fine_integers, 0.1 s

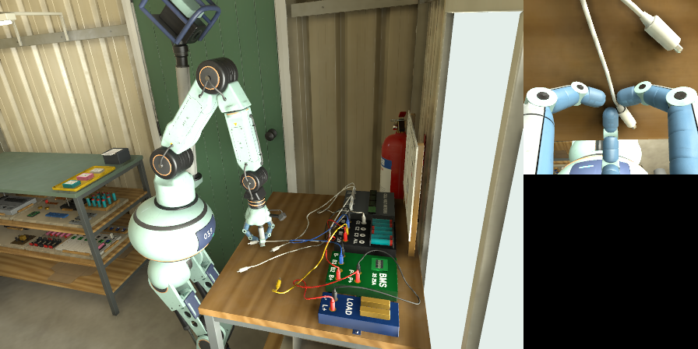R 307 -31 0, -1 0 -100, -52 -86 1, 15, tips 0 -15 133, 14 8 133, -13 8 133. Base. Camera 714 -1019 711, -33 86 -39, 94 32 -9
30741,-3054,-16,30219,-8425,-139,1537,0,-1528,13262,1440,802,13293,-1331,755,13297,0,0,0

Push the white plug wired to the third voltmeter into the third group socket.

30721,-3053,-32,30219,-8422,-144,644,0,-1142,13263,945,606,13288,-837,458,13297,16,4,1
